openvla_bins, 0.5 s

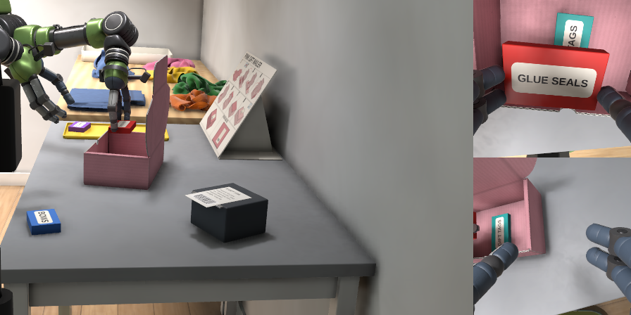R -381 -112 1356, 57 73 38, -8 51 -86, 60, tips 0 -39 146, 12 37 146, -12 38 147. L -303 -93 1592, -1 96 29, -3 29 -96, 80, tips 0 49 145, 12 -48 147, -12 -48 146. Base. Camera 1284, 7 -96 -28

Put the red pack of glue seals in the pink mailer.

128 128 128 128 128 128 121 128 128 128 128 128 128 128 128 128 129 193 138 129 127 132 131 128 128 128 128 128 128 128 128 128 128 128 128
